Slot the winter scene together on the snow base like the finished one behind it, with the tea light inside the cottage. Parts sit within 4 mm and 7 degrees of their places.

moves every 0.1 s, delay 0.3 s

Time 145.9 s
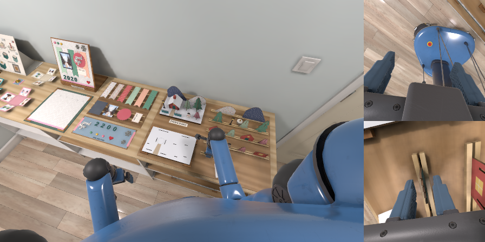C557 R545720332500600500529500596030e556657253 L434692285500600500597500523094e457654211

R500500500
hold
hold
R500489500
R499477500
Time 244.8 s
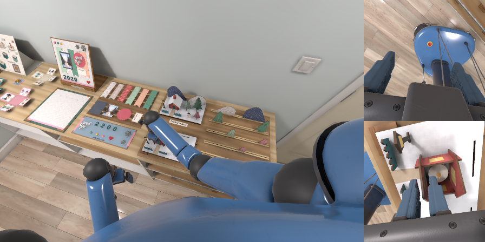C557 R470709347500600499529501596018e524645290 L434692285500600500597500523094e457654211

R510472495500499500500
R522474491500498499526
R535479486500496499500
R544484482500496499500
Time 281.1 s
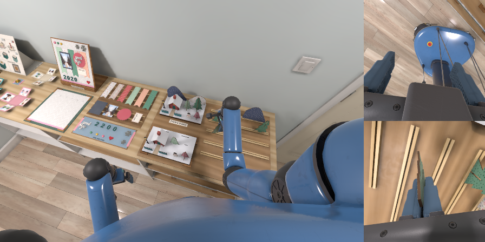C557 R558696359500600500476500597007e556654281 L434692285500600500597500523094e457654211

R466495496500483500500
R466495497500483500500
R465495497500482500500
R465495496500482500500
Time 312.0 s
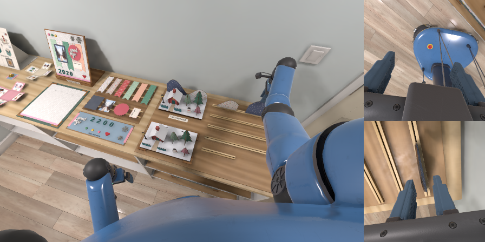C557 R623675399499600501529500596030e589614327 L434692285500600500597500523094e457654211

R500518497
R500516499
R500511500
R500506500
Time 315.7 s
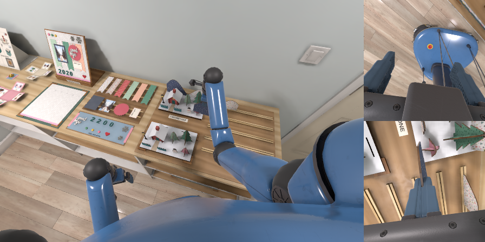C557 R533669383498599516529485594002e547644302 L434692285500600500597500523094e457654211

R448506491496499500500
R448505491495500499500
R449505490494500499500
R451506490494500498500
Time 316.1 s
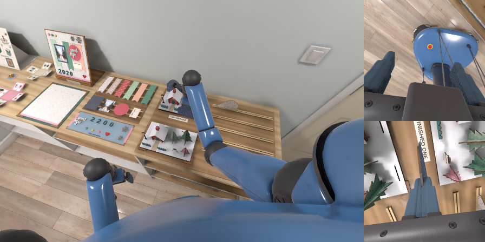C557 R509671379497599512529490595002e538643302 L434692285500600500597500523094e457654211

R455507491494500498500
R463507493496500499500
R471507495
R481507496500500500500
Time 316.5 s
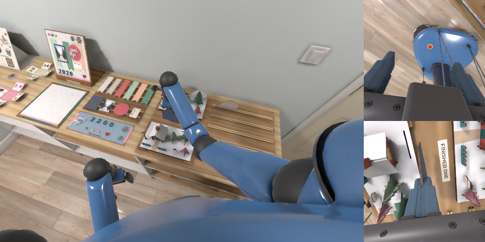C557 R487674374499600503529497596002e526637306 L434692285500600500597500523094e457654211

R490506498
R496503499
R499501500
hold
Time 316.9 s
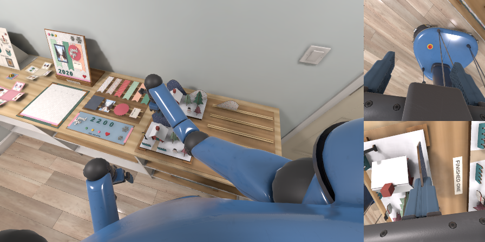C557 R474677372501600500529500596002e519632308 L434692285500600500597500523094e457654211

hold
R496501501
R492503502499500499500
R494504501
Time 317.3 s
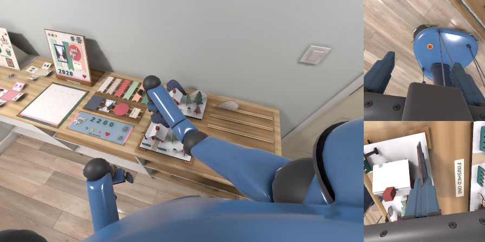C557 R472678372501600500529500596002e518632308 L434692285500600500597500523094e457654211

R497504501
R500503501
R501502502
R501502503
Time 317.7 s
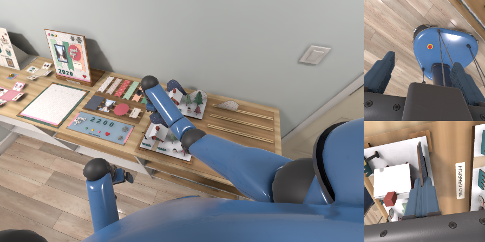C557 R470680372502600499529501596002e517630309 L434692285500600500597500523094e457654211

R501502504
R501502504
R501501504
R501502501502500500500 L500499500
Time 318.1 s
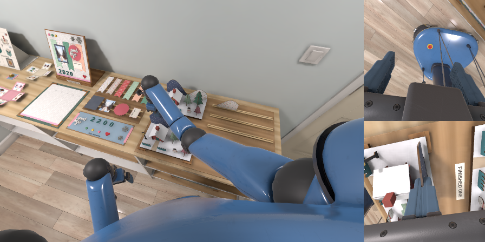C557 R470680373501600499529501596002e516629310 L434692285500600500597500523094e457654212

R501503497
R500505497502500501500
R500506499
R500503500
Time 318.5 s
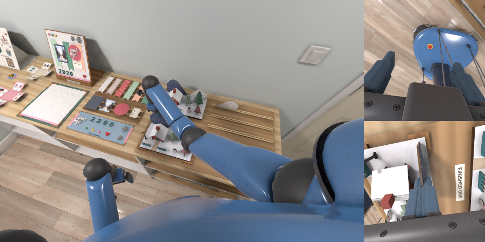C557 R470681373501600499529501596002e517629310 L434692285500600500597500523094e457654211

hold
hold
R500501500500500500516
hold
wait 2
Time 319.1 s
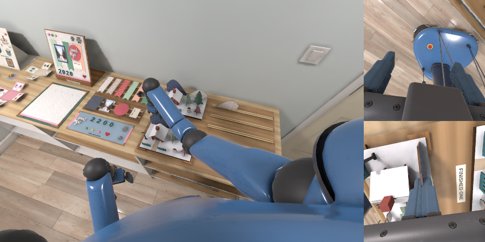C557 R470683373500600500529500596002e517631309 L434692285500600500597500523094e457654211

hold
hold
R500493500
R501482499
R508476498
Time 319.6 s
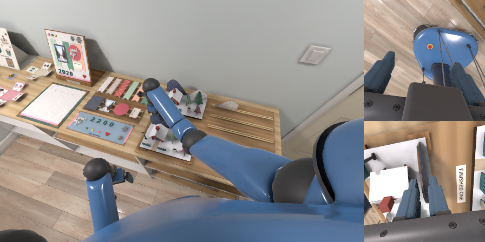C557 R470683373500600500529500596018e517631309 L434692285500600500597500523094e457654211

R521478495501500500500
R535485495502500501512
R547492497504500502500
R553497500504500502500
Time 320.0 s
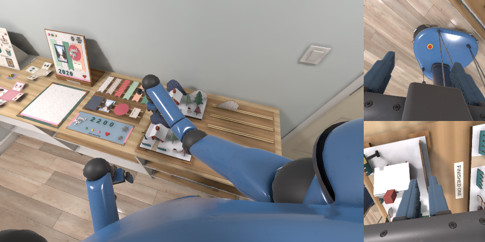C557 R472677372500600500529500596018e518631309 L434692285500600500597500523094e457654211

R554500504503500501500
R554503508
R553505511
R552506514500500499500
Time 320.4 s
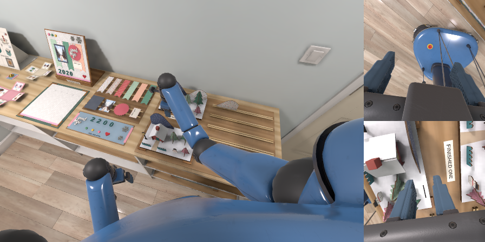C557 R490672371497600505529496596030e529640303 L434692285500600500597500523094e457654211

R551507517500500498500
R551508519499500498500
R550507521497501498500
R549507522496501499500
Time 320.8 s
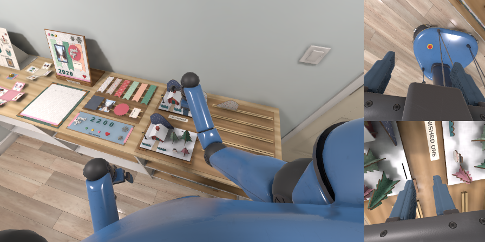C557 R514674376497600506529495596030e540644302 L434692285500600500597500523094e457654211

R548508523497500499500
R547508524498500499500
R547507525
R547507526499500500500
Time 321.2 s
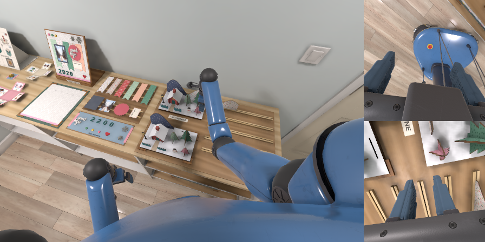C557 R536678385499600502529498596030e548641308 L434692285500600500597500523094e457654211

R547507527
R546506526
R544505524501500499500
R538504521
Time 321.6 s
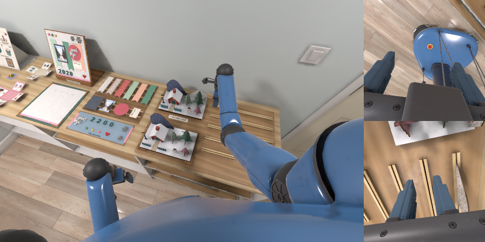C557 R557681396500600499529501596030e556634318 L434692285500600500597500523094e457654211

R532503517
R524502512
R515501507
R508501504
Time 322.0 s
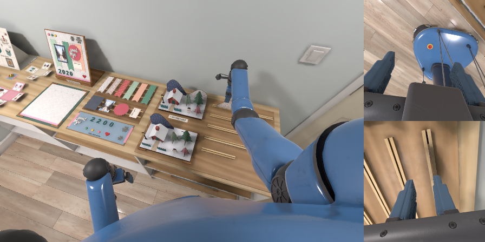C557 R576684407500600499529501596030e565621328 L434692285500600500597500523094e457654211

R503500502
hold
hold
hold
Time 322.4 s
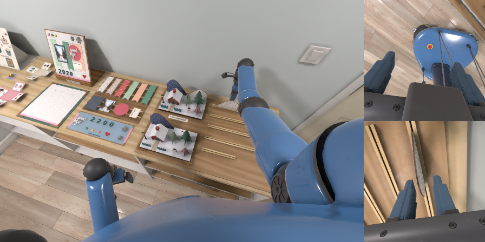C557 R583685411500600499529501596030e569613334 L434692285500600500597500523094e457654211

R499504494
R498510488
R498516490
R499518497
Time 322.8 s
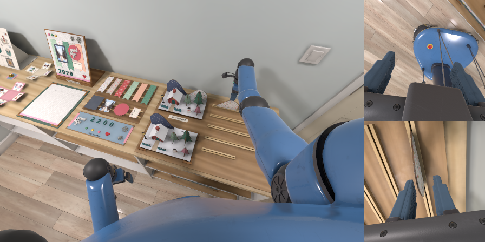C557 R584685411500600500529500596030e569613334 L434692285500600500597500523094e457654211

R500516500
R500512500
R500506500501500500500
hold
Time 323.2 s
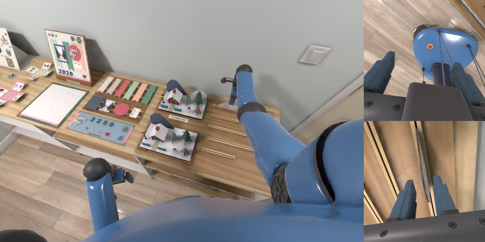C557 R583692408500600499529500596030e569618331 L434692285500600500597500523094e457654211

hold
R500499500500500500470
hold
hold
